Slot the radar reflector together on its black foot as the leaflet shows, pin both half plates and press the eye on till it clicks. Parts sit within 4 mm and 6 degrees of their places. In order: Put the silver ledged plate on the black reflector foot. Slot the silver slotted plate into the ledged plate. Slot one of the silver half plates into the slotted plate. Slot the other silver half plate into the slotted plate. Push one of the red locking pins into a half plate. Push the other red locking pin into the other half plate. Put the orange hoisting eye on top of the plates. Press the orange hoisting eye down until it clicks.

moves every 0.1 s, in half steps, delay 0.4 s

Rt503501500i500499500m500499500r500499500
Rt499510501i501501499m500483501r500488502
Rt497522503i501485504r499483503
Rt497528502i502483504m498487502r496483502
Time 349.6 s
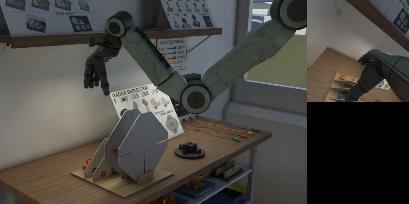C513 R451570596499600500441499581115t519487648i527625649m505626650r484626645e536571572

Rt500527500i502483503m498491502r496483501
Rt502521498i501483502m499491502r498483500
Ri499483501m500490502r500484499
Ri499483500m500489501r501484498
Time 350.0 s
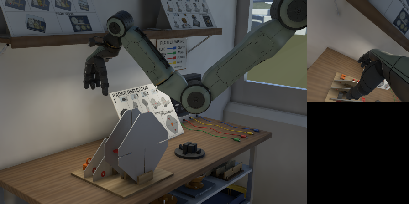C513 R451570596499600500441499581094t518502650i528618651m505611651r483613648e536571572

Ri499483499m500489500r502484497
Ri499483498m500488500r502485496
Ri499485497m501488499r502485495
Ri499486497m501488499r502485495
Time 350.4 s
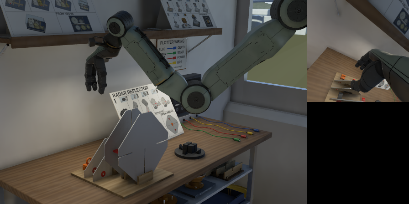C513 R451570596499600500441499581052t520526648i529595654m504600654r480592648e536571572

Ri499491498m501488498r502486494
Rm501488498r502486493
R510504507496498502500m501488498r502487492
R523510516490494507500i500499500m500491498r502488492
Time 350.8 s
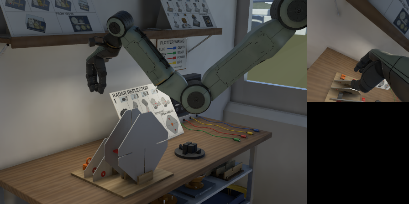C513 R451570596499600500441499581033t520528648i528574651m504585653r483573642e536571572

R539518526483490510500r501488491
R548522533478486515500r501489491
R555526536475484516500r500489490
R556528535474484515500r502490490
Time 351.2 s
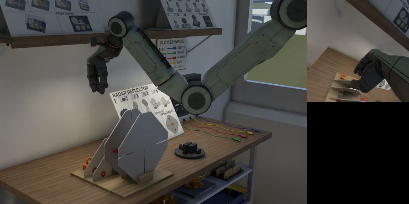C513 R453570597498600498440500580022t520528648i527568650m505570651r485555634e537572572

R556530535474484515500r502491489
R556532535474486515500r502492489
R555532534474486515500r501492488
R556532531476486515500r501494489
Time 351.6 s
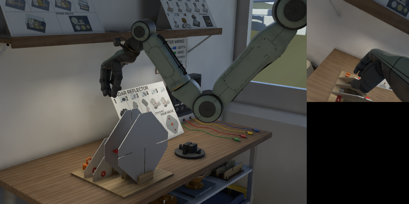C513 R463576603488597480432506573020t520528648i527567650m505567650r486541622e549581581

R548526526481490511500r500496491
R533520518486492507500r500499493
R518512509491494504500r500500495
R511508504495498503500r500501495
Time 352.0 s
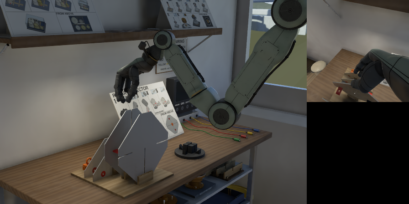C513 R475582610480590460423511563020t520528648i527567650m505567650r489530608e565589589

R506504504r500501495
Rr500501495
R500500500r500501495
Rr500501495
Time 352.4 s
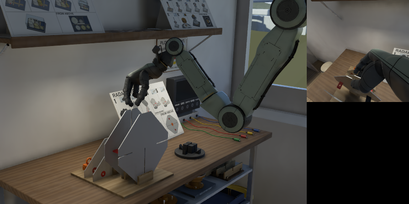C513 R482586613478584451419512557021t520527648i527567650m505567650r489528598e575593591

Rr500502496
R498512496r500502496
R496528491r500502496
R491544486r500502496
R490554487r499502496
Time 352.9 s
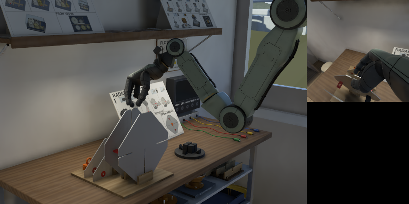C513 R482586613478584450419512557021t520527648i527567650m505567650r489530591e576593591

R490550489r499502496
R494536492r499502496
R498520496r500503496
R499508498r500503497
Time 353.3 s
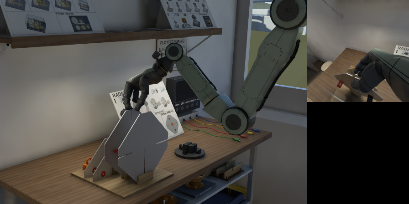C513 R481594611478584450419512557021t520527648i527567650m505567650r489533585e580595588

Rr500503497
Rr500503497
Rt500501501m500499500r500503497
Rt499513501i500491496m502486492r500503497
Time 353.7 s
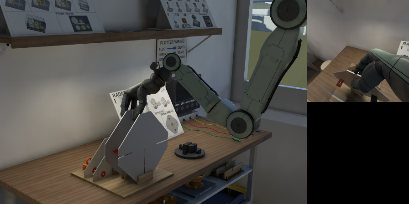C513 R480600610478584450419512557021t520527648i527567650m505567650r488535580e582596586

Rt499516500i500488495m502486492r499503497
Rt500519498i500487494m501486491r499503497
Rt502517497i500490494m500487490r499503497
Rt503523495i499490494r500503498
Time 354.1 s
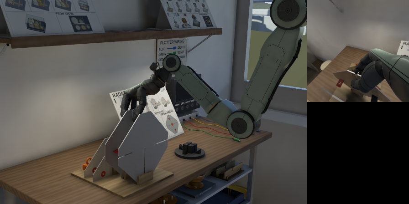C513 R479601610478584450419512557020t520528649i527567650m505566650r488540576e582596586

Rt502524494i498487492
Rt502528492i498486491r500501499
Rt503534488
Rt503537486
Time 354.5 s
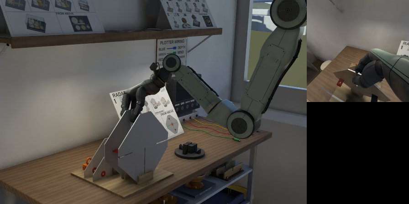C513 R479601610478584450419512557000t519538650i528555644m506554642r487544572e582596586

Rt503538484
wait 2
R500480500
R500460500
R500450500
R501448502
R501460502
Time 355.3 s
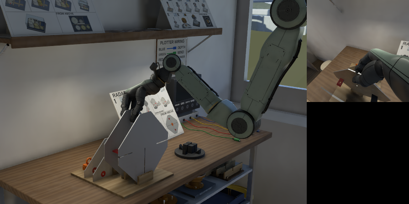C513 R479600610478584450419512557000t519540650i528555644m506555642r487545571e582596586

R501476502
hold
hold
hold
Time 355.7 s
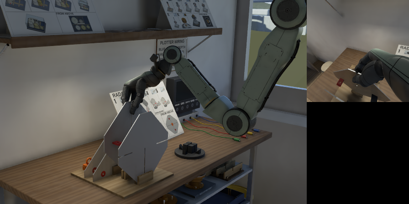C513 R479591610477584451419512557000t519540650i528556644m506556642r487545571e578594588

R508480507500504500500
R517462518501510502500
R532452536501520502500
R546450551501530502500
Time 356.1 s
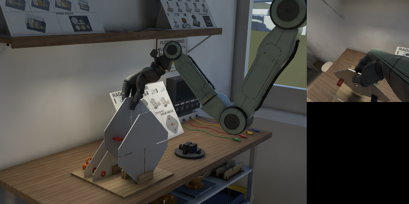C513 R479589610478584450419512557000t519540650i528556644m506556642r487545571e576594589

R555454561501534502500
R558460563498534501500
R558466563498536501500
R556472564500536500500
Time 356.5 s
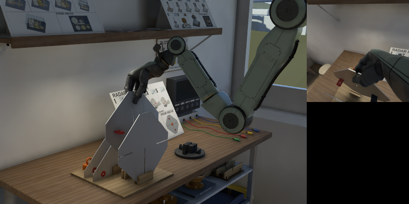C513 R483582614472584453424511564000t519540650i528556644m506556642r487545571e576593591

R556480564502536499500
R558484563502536499500
R558494563500536500500
R558504563500538500500
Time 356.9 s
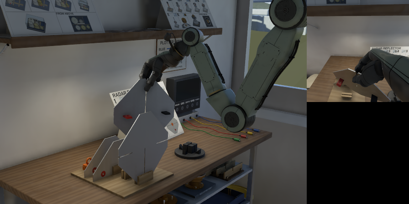C513 R495573628459583462444510582000t519540650i528556644m506556642r487545571e579593594

R557512561499538498500
R558518559499536498500
R558522557499536498500
R559522554498538496500
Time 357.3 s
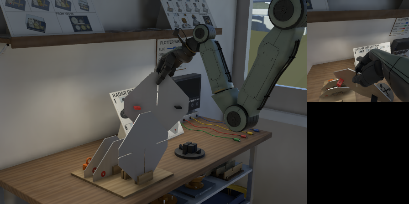C513 R507570643450583475468510594000t519541650i528556644m506556642r487545571e582594596

R559518552498538496500
R561518551499538498500
R564522552501538497500
R563524550500536496500
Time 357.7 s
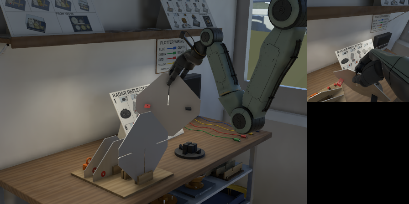C513 R520574657445583489496511599000t519541650i528556644m506556642r487545571e588596595

R559524545501532497500
R551526538501528497500
R537520527499520498500
R524512518499512498500
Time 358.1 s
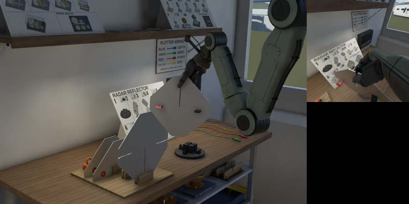C513 R533578669445583504524512596000t519541650i528556644m506556642r487545571e592597593

R514508511501508497500
R508504507502506499500
R504502503
R504500500500502500500
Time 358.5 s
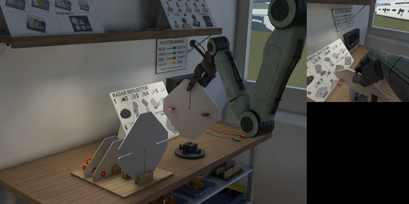C513 R544584678447584514543512589000t519541650i528556644m506556642r487545571e595598592

hold
R502498499
hold
hold
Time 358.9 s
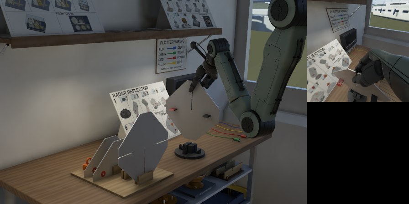C513 R546585681449584517547511587000t519541650i528556644m506556642r487545571e596598591

hold
R499500498
R497502499497500499500
R499504498
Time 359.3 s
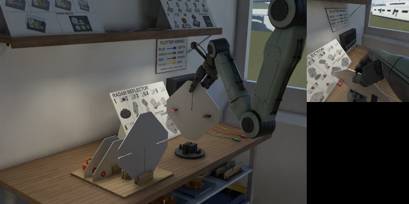C513 R546585681449584517548511587000t519541650i528556644m506556642r487545571e596598591

R499506498500500500500
R501510497
R502512499
R502512499
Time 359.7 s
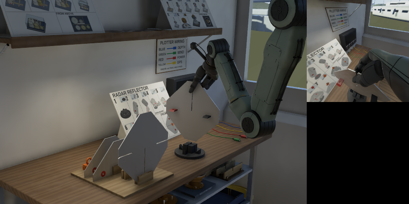C513 R546586680449584517548512587000t519541650i528556644m506556642r487545571e595598591

R500510500
R500510500
R502510499
R502506499
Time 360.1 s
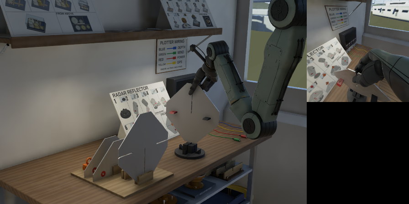C513 R546589680449584517548511587000t519541650i528556644m506556642r487545571e597598589

hold
hold
R500512500
R499526498
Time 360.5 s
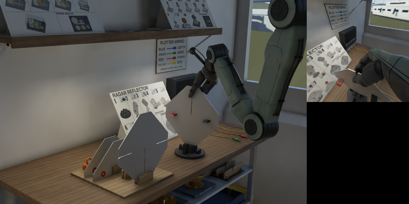C513 R546592680449584517548511587000t519541650i528556644m506556642r487545571e598599587

R501530497
R502526499
R502518499
R502510499
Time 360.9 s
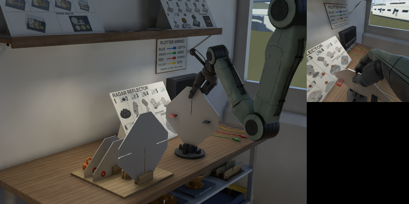C513 R546593681449584517548511587000t519541650i528556644m506556642r487545571e598599586

R502504499
hold
hold
Rt500492500i501508504m500508506
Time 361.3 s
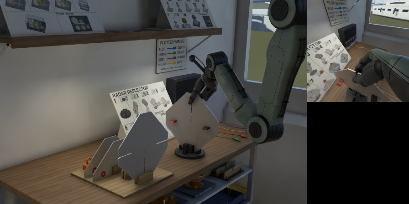C513 R546599680449584517548511587000t519541650i528556644m506556642r487545571e601600583

Rt502485499i501511505m500513507
Rt505486499i501514506m499515508
R500502500t503483499i500510504m499512506
Rt499492499i499503502m499502502
Rt497499500i499499500m500497500
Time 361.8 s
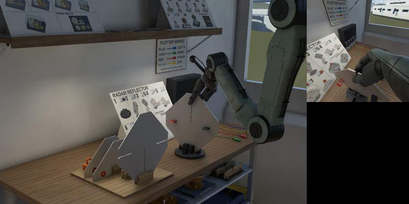C513 R546600680449584517548511587000t519540650i528556644m506556643r487545571e601600582

Rt497504500i499497499m500496498
hold
Rt499503500
hold
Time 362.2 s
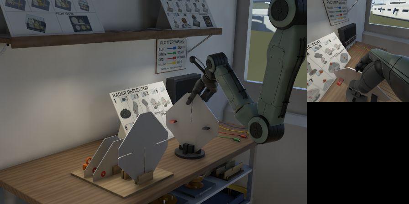C513 R546600680449584517548512587030t522522649i528570651m505572652r487545571e601600582

Rt500501500
hold
R499498498
R503482496
R508462494
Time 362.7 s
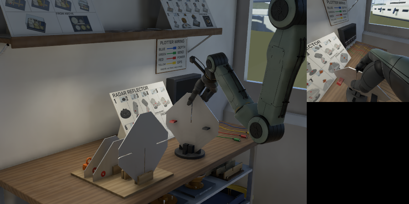C513 R546600680449584517548512587022t519527649i527567650m505567650r487545571e601600582

R514440493
R514424498500498496500
R499424522500494487500
R483430548501492479500
R469450572501488473500
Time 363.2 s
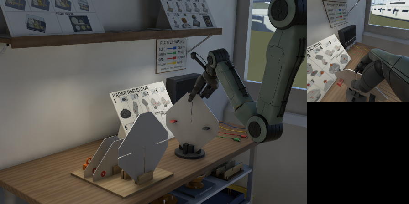C513 R547594679449584517548511587021t519527649i527567650m505567650r487545571e600600584

R459472588501486469500
R456490589501486469500
R454504586502488471500
R460512570504490476500
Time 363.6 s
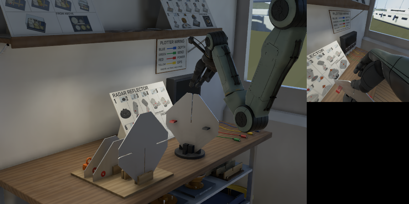C513 R547578686458589516545505589021t519527649i527567650m505567650r487545571e591595599

R469512548503492483500
R483508526502496490500
R495502509
hold
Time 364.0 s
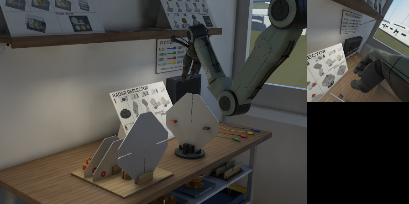C513 R538578705479597512535496594021t519527649i527567650m505567650r487545571e579585616

hold
hold
B499500503
B496500510
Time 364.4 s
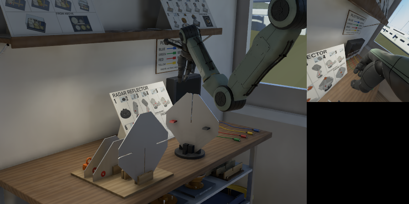C513 R535579710485598512532493594021t519527649i527567650m505567650r487545571e575581619

B492500519
B488500527
R500498496 B484500535
B481499542
